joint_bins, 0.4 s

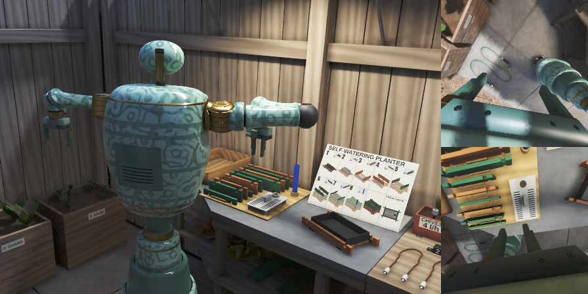R joints 106 78 -105 130 122 -103 105, 340 -334 260, 0 0 -100, -36 -93 0, 34. L joints 83 13 88 119 55 124 6, 174 575 255, 0 0 -100, 0 -100 0, 110. Torso joints 399. Base. Camera -1385 -631 813, 92 25 -29, 27 -96 3

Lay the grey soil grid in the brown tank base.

124 148 131 115 127 124 106 80 128 128 128 128 128 128 128 255 128 128 128 128
